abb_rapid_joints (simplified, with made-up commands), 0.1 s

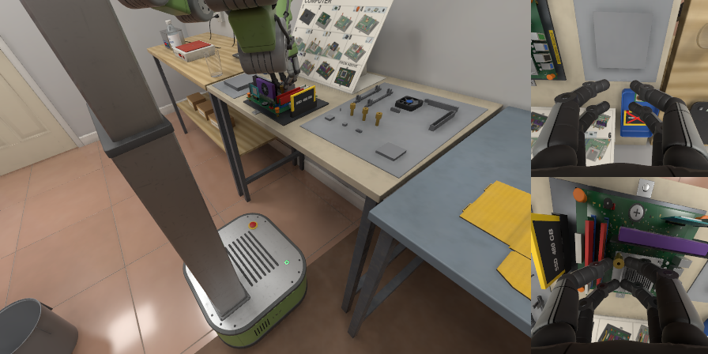R joints -44 7 21 80 128 138 73, 390 106 871, 0 0 -100, -15 99 0, 14, tips 18 -16 145, 18 14 146, -18 8 145, -18 -7 145. L joints 28 -11 67 54 125 142 5, 460 398 952, 0 0 -100, 4 100 0, 28, tips 18 22 146, 18 -22 147, -18 -23 147, -18 22 146. Torso joints 777. Base. Camera -132 -549 1193, 37 65 -66, 80 -59 -13
T_ROB_R: MoveAbsJ [-44.4,6.8,20.8,80.4,127.6,137.8,73.2], v10, fine, tool0;
T_ROB_R: g_MoveTo 14.1;
T_ROB_R: Set_thumb [17.8,-15.8,145.4];
T_ROB_R: Set_index [18.4,14.3,146.0];
T_ROB_R: Set_middle [-18.4,7.9,145.1];
T_ROB_R: Set_ring [-18.4,-7.2,145.3];
T_ROB_L: MoveAbsJ [27.7,-10.8,66.9,53.9,124.6,141.8,4.6], v10, fine, tool0;
T_ROB_L: g_MoveTo 27.9;
T_ROB_L: Set_thumb [18.4,22.0,146.2];
T_ROB_L: Set_index [18.4,-21.9,146.9];
T_ROB_L: Set_middle [-18.4,-22.6,146.6];
T_ROB_L: Set_ring [-18.4,22.4,146.5];
Set_torso [777.2];
Set_base [0.0,0.0,0.0];

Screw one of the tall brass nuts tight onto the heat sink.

T_ROB_R: MoveAbsJ [-44.6,6.7,21.3,79.9,127.7,137.7,68.9], v30, fine, tool0;
T_ROB_R: g_MoveTo 0.0;
T_ROB_R: Set_thumb [18.8,-5.8,141.4];
T_ROB_R: Set_index [18.4,-1.7,139.1];
T_ROB_R: Set_middle [-18.4,-6.1,138.1];
T_ROB_R: Set_ring [-18.4,7.8,138.3];
T_ROB_L: MoveAbsJ [27.7,-10.9,66.9,54.0,124.5,141.8,4.6], v10, fine, tool0;
T_ROB_L: g_MoveTo 27.8;
T_ROB_L: Set_index [18.4,-21.3,146.8];
T_ROB_L: Set_middle [-18.4,-22.7,146.6];
T_ROB_L: Set_ring [-18.4,22.5,146.4];
Set_base [-0.1,0.0,0.0];
